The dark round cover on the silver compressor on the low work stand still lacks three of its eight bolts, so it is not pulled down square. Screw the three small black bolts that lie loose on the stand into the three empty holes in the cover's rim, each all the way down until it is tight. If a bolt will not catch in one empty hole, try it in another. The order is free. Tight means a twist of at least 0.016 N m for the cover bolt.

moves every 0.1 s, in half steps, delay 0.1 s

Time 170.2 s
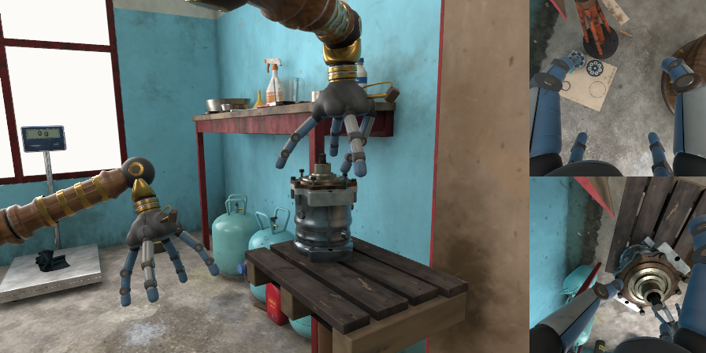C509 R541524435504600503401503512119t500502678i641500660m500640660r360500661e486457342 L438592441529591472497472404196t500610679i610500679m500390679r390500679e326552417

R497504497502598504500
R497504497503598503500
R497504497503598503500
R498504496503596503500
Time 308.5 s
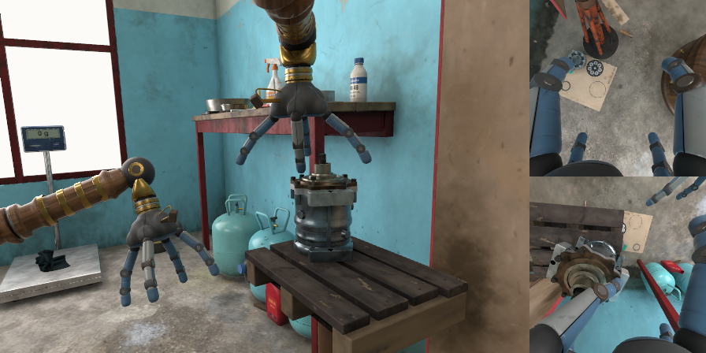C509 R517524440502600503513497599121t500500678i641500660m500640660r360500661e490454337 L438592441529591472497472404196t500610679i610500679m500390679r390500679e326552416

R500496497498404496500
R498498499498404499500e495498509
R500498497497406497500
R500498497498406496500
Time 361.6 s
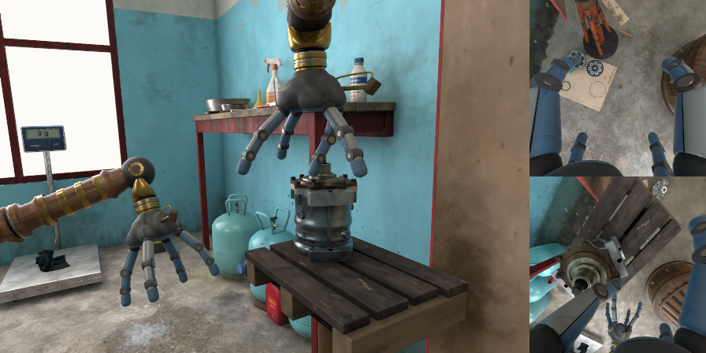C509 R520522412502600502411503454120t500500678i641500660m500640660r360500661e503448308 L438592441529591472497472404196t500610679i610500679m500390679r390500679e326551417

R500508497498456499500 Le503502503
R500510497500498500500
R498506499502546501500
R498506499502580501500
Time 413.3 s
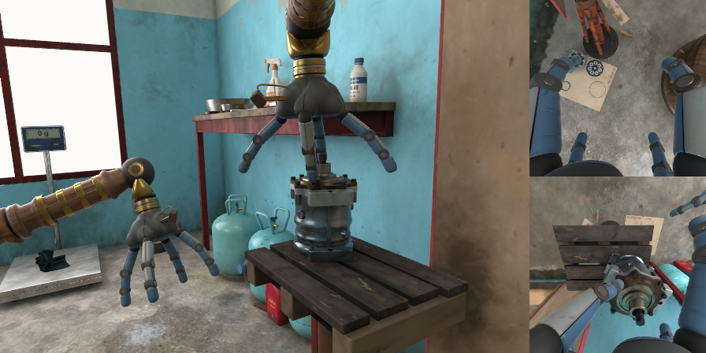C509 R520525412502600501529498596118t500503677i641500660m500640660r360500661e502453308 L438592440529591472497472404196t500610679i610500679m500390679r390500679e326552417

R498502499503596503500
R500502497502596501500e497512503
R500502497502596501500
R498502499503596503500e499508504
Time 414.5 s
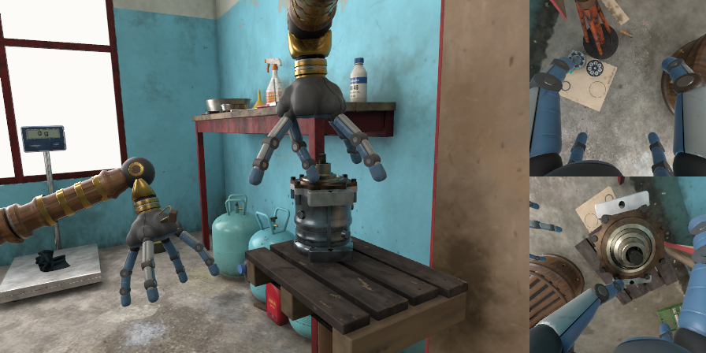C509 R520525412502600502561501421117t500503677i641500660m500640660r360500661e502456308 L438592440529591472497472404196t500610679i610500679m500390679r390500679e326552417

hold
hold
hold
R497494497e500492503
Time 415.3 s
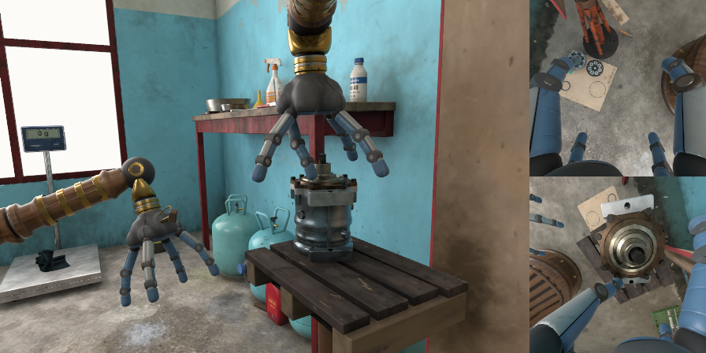C509 R520523412501600502575500434120t500500678i641500660m500640660r360500661e502455308 L438592441529591472497472404196t500610679i610500679m500390679r390500679e326552417

R498498499500404497500e500492506
R498498499497406497500
R498498499497406497500e499488507
R498498499498404499500
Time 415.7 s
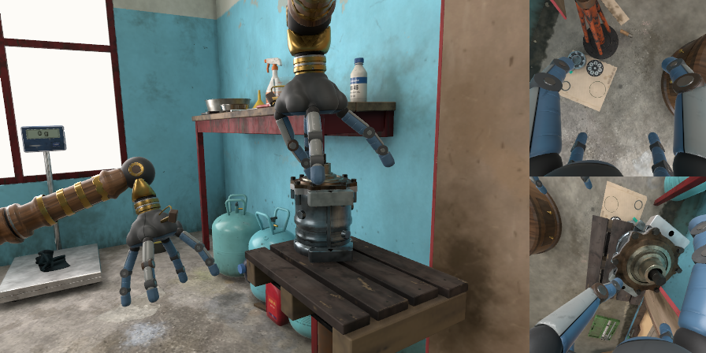C509 R520523412502600501600498501120t500500678i641500660m500640660r360500661e502453308 L438592441529592472497472404196t500610679i610500679m500390679r390500679e326551417

R500496497498404499500
R500498497498406499500e499498504
R500500497497406497500
R498498499498406496500e499494504
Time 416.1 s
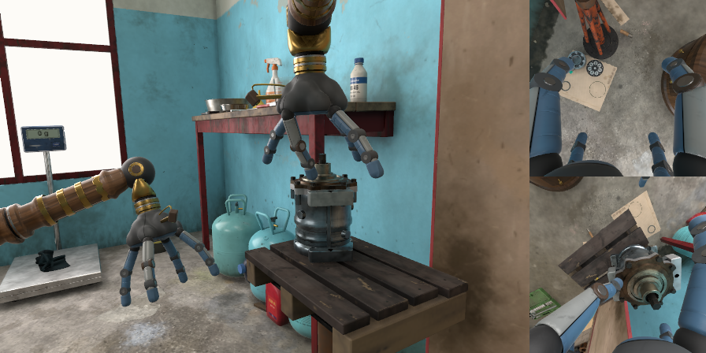C509 R520523412502600502573497568120t500500678i641500660m500640660r360500661e502452308 L438592441529591472497472404196t500610679i610500679m500390679r390500679e326552417

R498500499498406499500
R500498497498406499500e500492503
R498500499498404499500
R500496500500406497500
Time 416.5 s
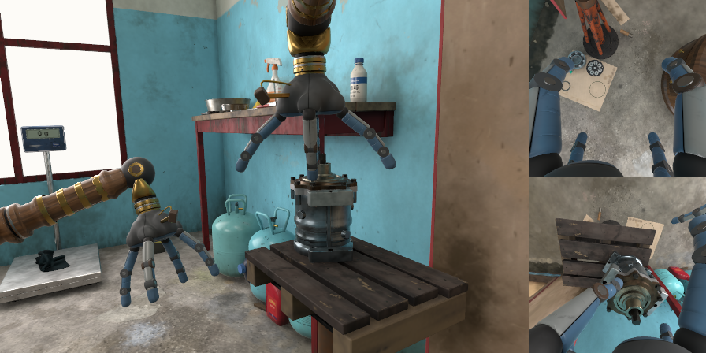C509 R520524412502600502519498598120t500500678i641500660m500640660r360500661e503451308 L438592441529592472497472404196t500610679i610500679m500390679r390500679e326551417

R498496499498408496500e499496507
R500498497497410497500
R500498497498410499500e499496507
R500500497498408499500
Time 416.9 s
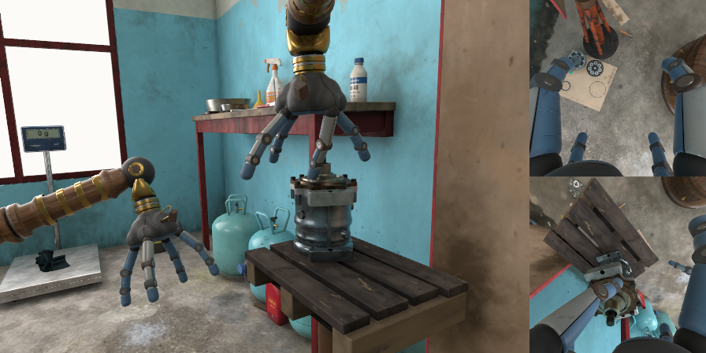C509 R520523412502600502442500581120t500500678i641500660m500640660r360500661e503450308 L438592441529591472497472404196t500610679i610500679m500390679r390500679e326551417

R498498499500408497500e500496503
R498500499500410497500
R498496499500410497500
R498496499498410499500e499496502
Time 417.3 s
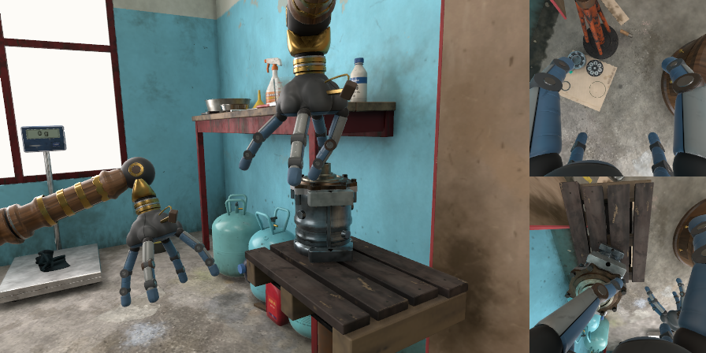C509 R520524412502600502403502524120t500500678i641500660m500640660r360500661e503449307 L438592441529591472497472404196t500610679i610500679m500390679r390500679e326552417

R500498497497410497500
R501498498498408496500
R498500499500408497500e500500500
R498500499498418499500 Le503496500
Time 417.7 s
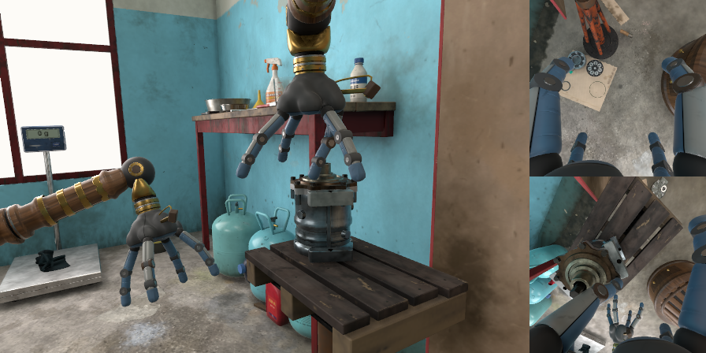C509 R520523412502600502411503455120t500500678i641500660m500640660r360500661e503449307 L438592441529591472497472404196t500610679i610500679m500390679r390500679e326552417

R500506497498452499500
R500510497500494500500
R497510497502542501500
R498504499502578501500
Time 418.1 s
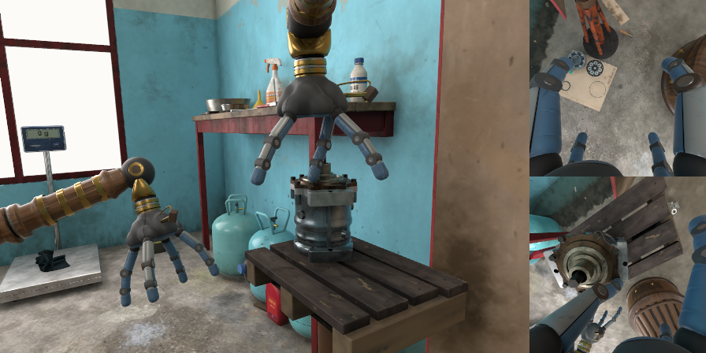C509 R520525412502600502424503436120t500501678i641500660m500640660r360500661e503448308 L438592441529591472497472404196t500610679i610500679m500390679r390500679e326551417

R498504499502592501500e498510506
R497504497503594503500
R497504497503594503500e499510502
R500504497502594501500 Le503506503
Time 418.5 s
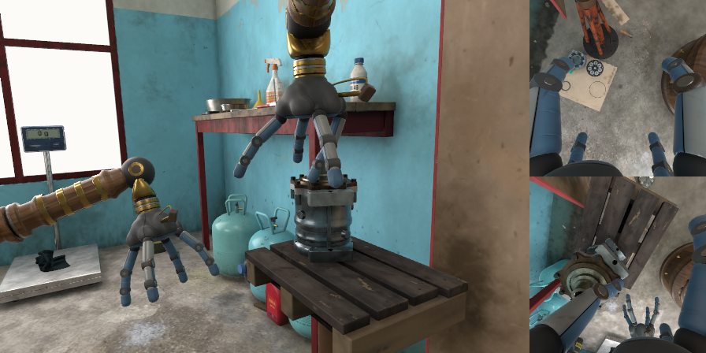C509 R520525412502600503400503498119t500502677i641500660m500640660r360500661e503449307 L438592441529591472497472404196t500610679i610500679m500390679r390500679e326551417

R500504497500594503500e498504509
R497502497502594504500
R497502497503592503500
R498504499502592501500e498510506
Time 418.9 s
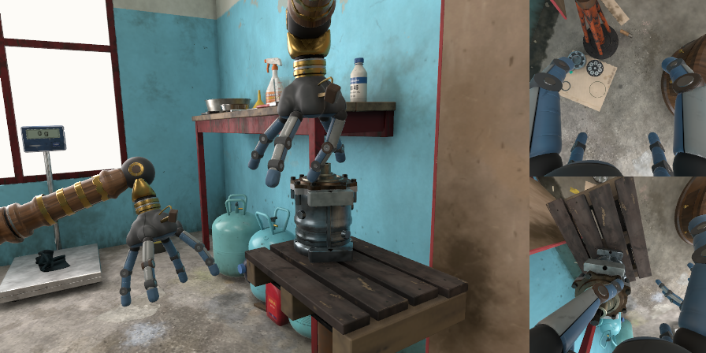C509 R520525412502600502423500564118t500502677i641500660m500640660r360500661e503450308 L438592441529591472497472404196t500610679i610500679m500390679r390500679e326551417

R498504499502596501500
R498502499503596503500e499508504
R500502497503596503500
R500504497502598501500e498508506
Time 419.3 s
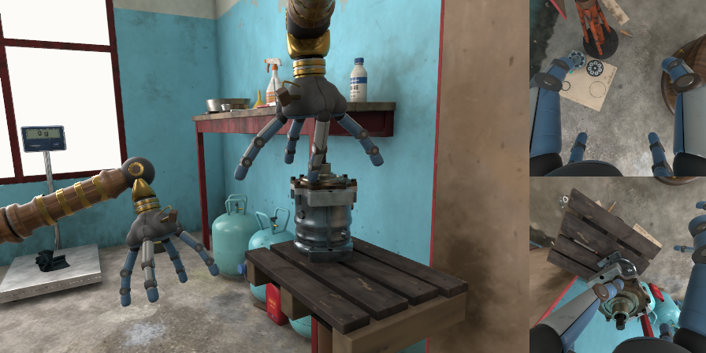C509 R520525412503600502483498599118t500502677i641500660m500640660r360500661e502451308 L438592440529591472497472404196t500610679i610500679m500390679r390500679e326551417

R498504499502598501500
R498502499503596503500e499506504
R498502499503596503500
R498502499503596503500e499508504
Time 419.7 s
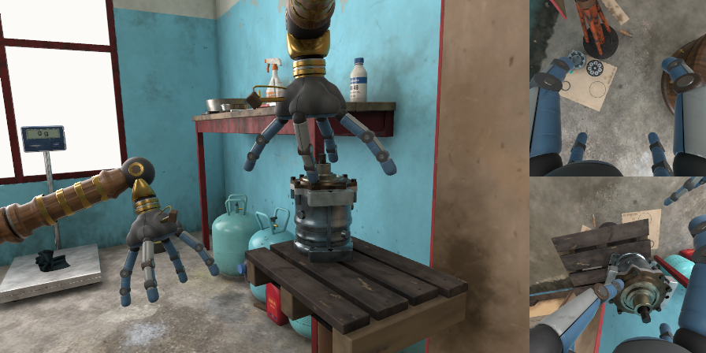C509 R520525412502600502554497584118t500503677i641500660m500640660r360500661e502452308 L438592441529591472497472404196t500610679i610500679m500390679r390500679e326551417

R498502499503596503500
R498502499502598501500e497510503
R500502497502598501500
R500502497503596503500e499512502
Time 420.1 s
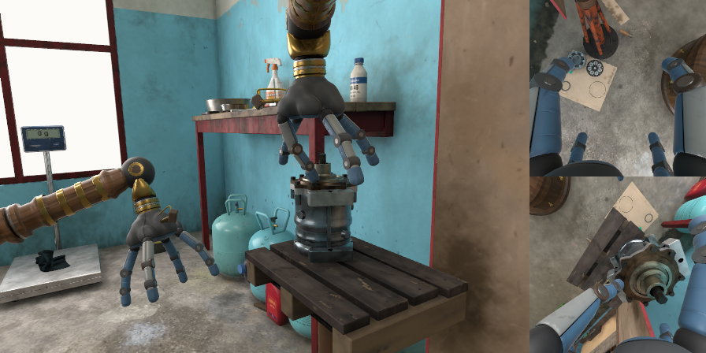C509 R520525412502600502594497535118t500503677i641500660m500640660r360500661e502454308 L438592440529592472497472404196t500610679i610500679m500390679r390500679e326551417

R498502499503596503500
R498502499503598503500e497514503
R497502497503598503500
R497502497502596501500e497512503
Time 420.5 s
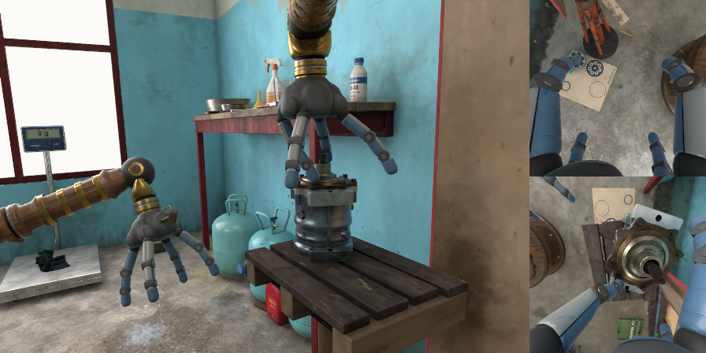C509 R520525412502600502589499455118t500503677i641500660m500640660r360500661e502456308 L438592441529591472497472404196t500610679i610500679m500390679r390500679e326551417

R498502499502580501500
R498502499502544501500e496522505
hold
R498502499500502500500
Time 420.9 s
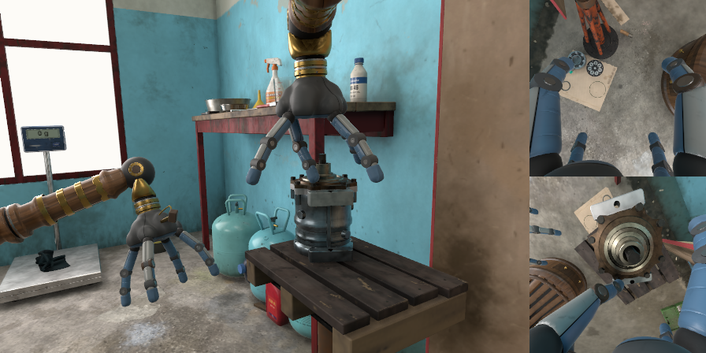C509 R520525412502600502559501420118t500503677i641500660m500640660r360500661e502459308 L438592441529591472497472404196t500610679i610500679m500390679r390500679e326551417

hold
R497500497
R497492497
R498488499500486500500
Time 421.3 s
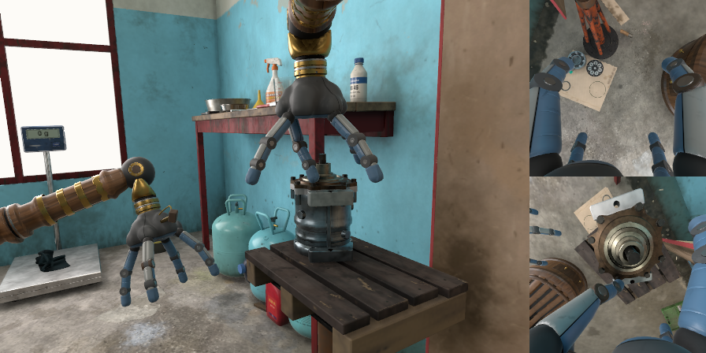C509 R520525412502600502559500420118t500502677i641500660m500640660r360500661e502459308 L438592441529591472497472404196t500610679i610500679m500390679r390500679e326551417

R498490499498448499500
R498496499498416499500e500488506
R498498499498406499500
R500498497500404497500e502490501
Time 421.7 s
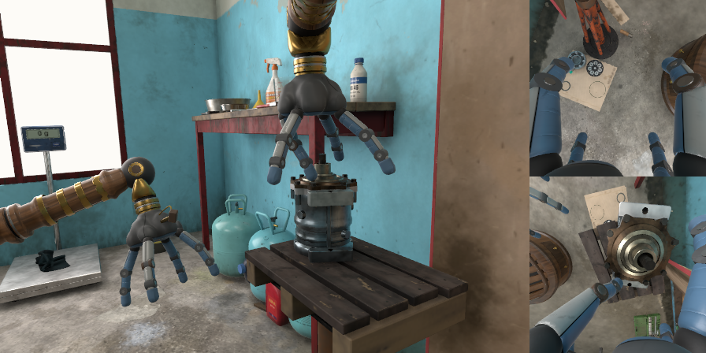C509 R520524412502600502584500445120t500500678i641500660m500640660r360500661e502458308 L438592441529592472497472404196t500610679i610500679m500390679r390500679e326551417

R498498499498404499500
R500498497497406497500e499492504
R498498499497406497500
R498498499498404499500e499494504
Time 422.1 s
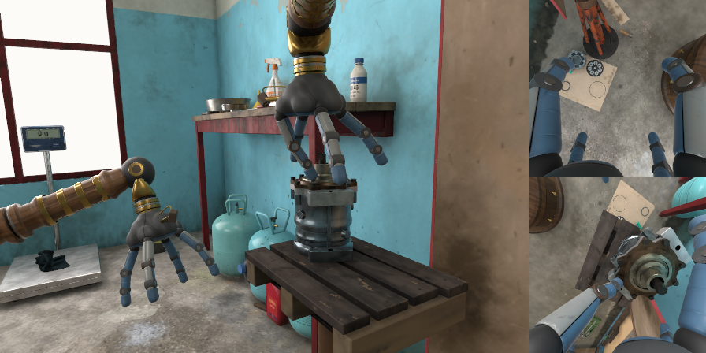C509 R520524412502600501597498525120t500500678i641500660m500640660r360500661e502455308 L438592441529591472497472404196t500610679i610500679m500390679r390500679e326551417

R498498499498404499500
R500498497500406497500e502490501
R498500499498406499500
R500498497498406499500
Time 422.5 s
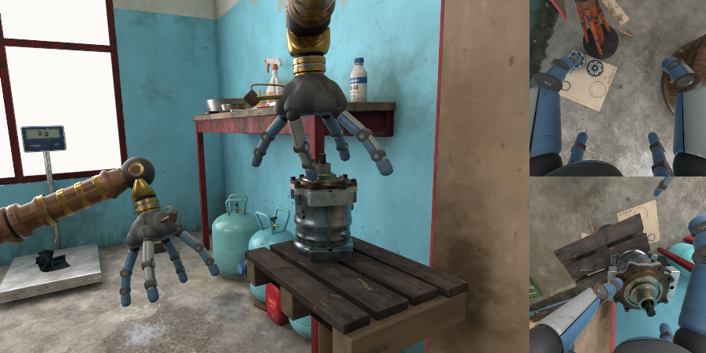C509 R520524412502600502555497583120t500500678i641500660m500640660r360500661e502453308 L438592441529592472497472404196t500610679i610500679m500390679r390500679e326551417

R500496497497406497500e499494502
R500498497498406496500
R498498499500404497500e500494506
R498500499498404499500
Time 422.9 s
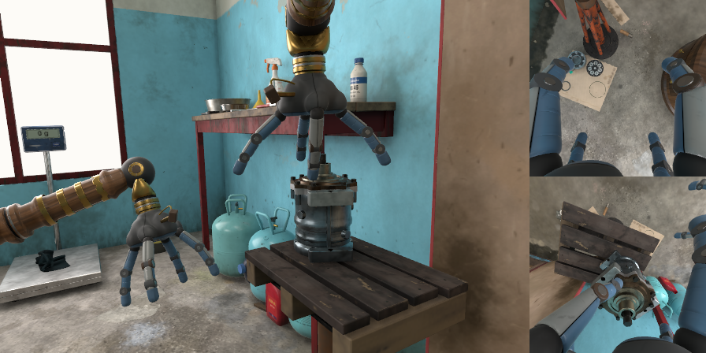C509 R520524412503600502485499599120t500500678i641500660m500640660r360500661e502452308 L438592441529591472497472404196t500610679i610500679m500390679r390500679e326551417

R500498500498406499500e499494504
R498498499498408499500
R500496497498410496500
R500498497498410496500e499498504
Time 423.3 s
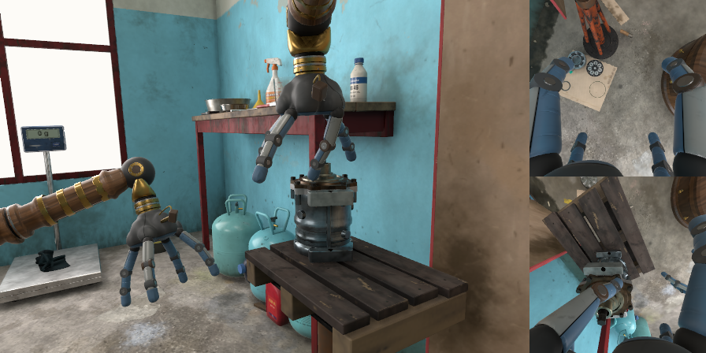C509 R520524412502600502424500564120t500500678i641500660m500640660r360500661e503451308 L438592441529591472497472404196t500610679i610500679m500390679r390500679e326552417

R498498499498410499500
R498498499498410499500e499496504
R498500499500408497500
R500498497500408497500e500496506
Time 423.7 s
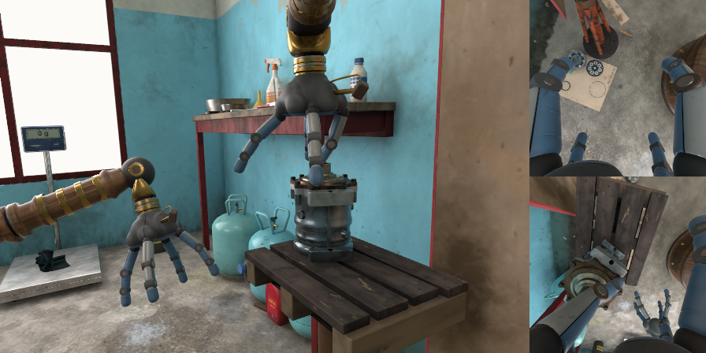C509 R520524412502600502400502500120t500500678i641500660m500640660r360500661e503450308 L438592441529592472497472404196t500610679i610500679m500390679r390500679e326551417

R500500497497410497500 Le504508501
R500498497498410499500
R498502499498430499500e499500502
R498508499501468498500
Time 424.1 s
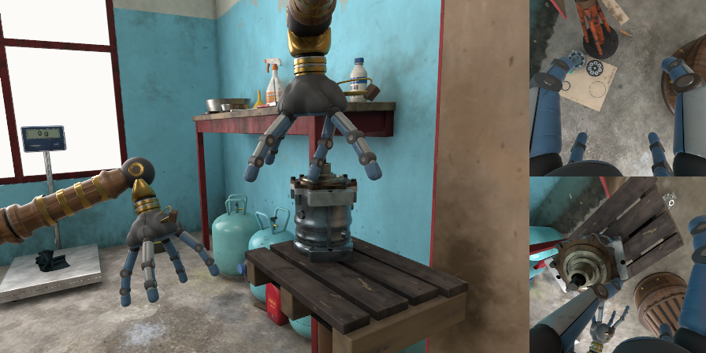C509 R520524412502600502423503437120t500500678i641500660m500640660r360500661e503450308 L438592441529591472497472404196t500610679i610500679m500390679r390500679e326552417

R498510499501514498500
R500506497502558501500
R500504497502586504500e499508502
R500504497502594504500
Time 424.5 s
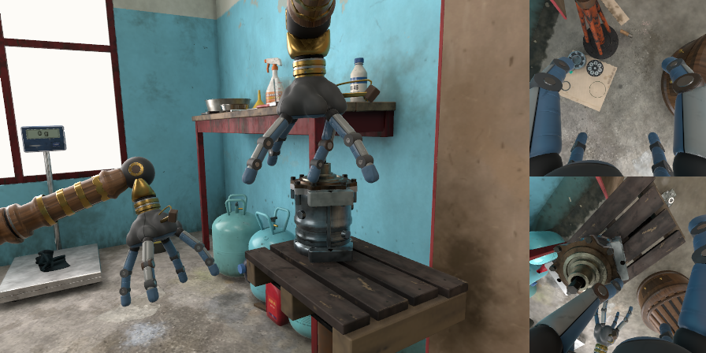C509 R520525412502600503411503454120t500501678i641500660m500640660r360500661e503450307 L438592441529591472497472404196t500610679i610500679m500390679r390500679e326551417

R498504496502594501500
R497504497502594501500e498510506
R498504496502594501500
R500504497502594504500e498508506
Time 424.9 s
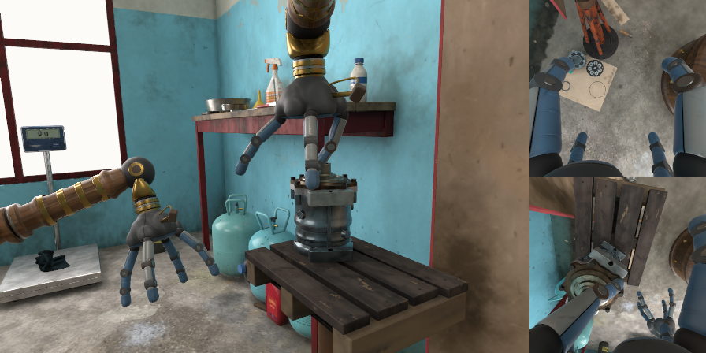C509 R520525413503600502403502523119t500501678i641500660m500640660r360500661e503451307 L438592441529591472497472404196t500610679i610500679m500390679r390500679e326551417

R500504497502594504500
R498504499502592501500e498508506
R497504497502594501500
R497504497503596503500e499510504
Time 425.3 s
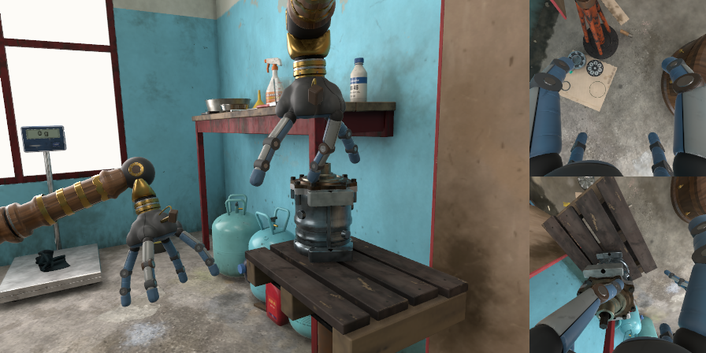C509 R520525412503600502434500575118t500502677i641500660m500640660r360500661e502452308 L438592441529592472497472404196t500610679i610500679m500390679r390500679e326551417

R498504499503596503500
R498504499503596503500e499508504
R498504499502596504500
R498504499500598503500e496512507
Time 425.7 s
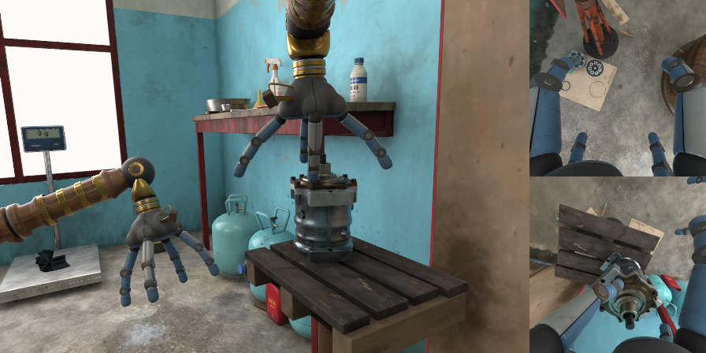C509 R520525412503600502509498600118t500502677i641500660m500640660r360500661e502453308 L438592440529592472497472404196t500610679i610500679m500390679r390500679e326551417

R498504499502598501500
R498504499502596501500e497510503
R498504499503596503500
R498504499503598503500e497514503
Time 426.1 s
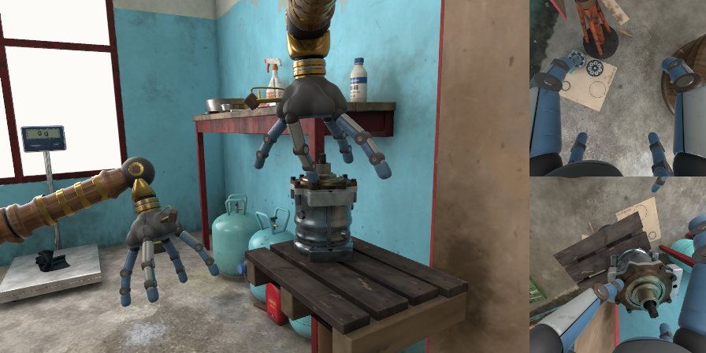C509 R520525412502600501573497568118t500502677i641500660m500640660r360500661e502455308 L438592440529591472497472404196t500610679i610500679m500390679r390500679e326552417

R498504499503598503500
R498502499502596501500
R497502497502596501500
R497504497503596503500
